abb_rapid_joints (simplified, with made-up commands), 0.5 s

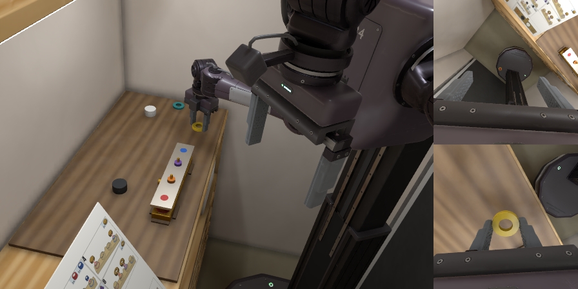R joints -12 -11 49 108 36 -92 61, 215 -475 85, 0 -1 -100, -55 84 -1, 44. L joints 166 47 -132 126 -83 48 164, 353 229 532, 0 0 -100, 19 -98 0, 110. Torso joints 936. Base. Camera 564 512 809, -31 -73 -61, -94 31 11
T_ROB_R: MoveAbsJ [-11.6,-11.4,48.6,107.9,36.3,-91.7,61.0], v10, fine, tool0;
T_ROB_R: g_MoveTo 44.3;
T_ROB_L: MoveAbsJ [165.9,47.4,-132.1,125.7,-82.7,48.2,163.9], v10, fine, tool0;
T_ROB_L: g_MoveTo 110.0;
Set_torso [935.7];
Set_base [0.0,0.0,0.0];

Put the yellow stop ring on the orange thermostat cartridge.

T_ROB_R: MoveAbsJ [-23.6,-3.8,19.0,119.3,36.2,-96.8,67.8], v300, fine, tool0;
T_ROB_R: g_MoveTo 39.6;
T_ROB_L: MoveAbsJ [165.9,47.4,-132.1,125.7,-82.6,48.1,163.9], v10, fine, tool0;
